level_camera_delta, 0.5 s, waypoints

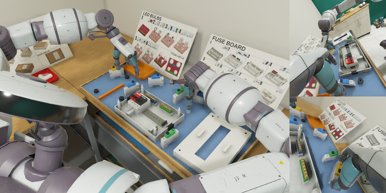R 167 758 854, 0 100 0, 16 0 99, 49, tips 21 11 153, 21 107 155, 9 54 87. L -121 653 972, 0 100 0, -86 0 52, 61, tips 22 -2 153, 21 -113 155, 9 -54 93. Camera 824, -4 65 76, 100 6 0

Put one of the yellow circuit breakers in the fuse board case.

R500472501500500500485t501525498i502474498m500500495 L500500500500500500501t500500500i500500500m500500500
